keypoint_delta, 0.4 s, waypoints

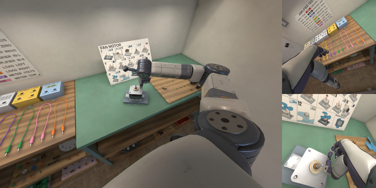R 4 450 494, -8 99 -7, 17 8 98, 2, tips 17 33 106, 20 56 107, 6 44 63, -10 41 56, -22 41 51. L -518 226 -49, 0 100 0, 59 0 -81, 96, tips 15 12 123, 21 -106 124, 4 -106 125, -13 -107 122, -28 -104 102. Base. Camera 529, 0 73 69, 100 0 0

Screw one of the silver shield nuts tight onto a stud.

R499499502520500498478497496t500499500i500501500m500500501r500501500l501499501 L501500500 B500500500
